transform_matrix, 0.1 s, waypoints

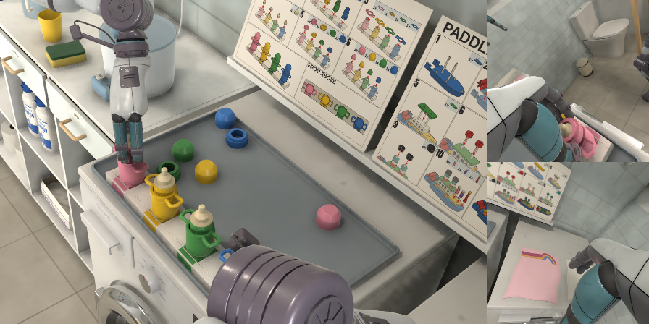R 769 -378 304, 1 0 -100, 100 0 1, 119, tips 21 -14 152, 30 130 154, 6 130 154. L 607 296 119, 2 0 -100, 6 100 0, 43, tips 22 -27 153, 34 -90 154, 9 -90 154. Camera 531 -653 912, 23 71 -66, 96 -26 6
right matrix: -0.001 1.000 0.006 0.769 1.000 0.001 0.000 -0.378 0.000 0.006 -1.000 0.304; gripper: 0.119; thumb: 0.021 -0.014 0.152; index: 0.030 0.130 0.154; middle: 0.006 0.130 0.154
left matrix: -0.998 0.059 0.024 0.607 0.059 0.998 -0.001 0.296 -0.024 0.000 -1.000 0.119; gripper: 0.043; thumb: 0.022 -0.027 0.153; index: 0.034 -0.090 0.154; middle: 0.009 -0.090 0.154

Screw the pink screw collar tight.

right matrix: 0.000 1.000 0.000 0.770 1.000 0.000 0.000 -0.378 0.000 0.000 -1.000 0.303; middle: 0.006 0.130 0.155
left matrix: -0.943 0.333 0.018 0.608 0.333 0.943 0.005 0.295 -0.015 0.011 -1.000 0.119; gripper: 0.027; thumb: 0.024 -0.050 0.147; index: 0.033 -0.079 0.152; middle: 0.009 -0.080 0.151
